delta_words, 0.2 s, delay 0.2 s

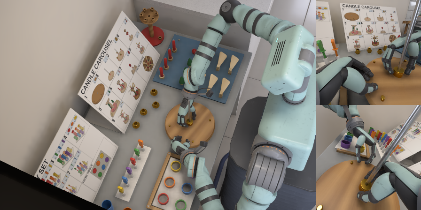R 9 1615 754, 24 93 -26, -75 1 -66, 31, tips 12 17 105, 18 61 105, 3 61 105. L -20 1614 672, 24 72 65, 94 1 -35, 16, tips 13 -25 105, 18 -54 105, 3 -53 105. Base. Camera 2453, -7 89 46, 100 8 0

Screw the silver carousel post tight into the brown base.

R left 1 near 1 ccw 45 close 1t500500500i500500500m500501500 L right 1 down 4 tipaway 0 open 2t500500500i500501500m499496502 B500500500
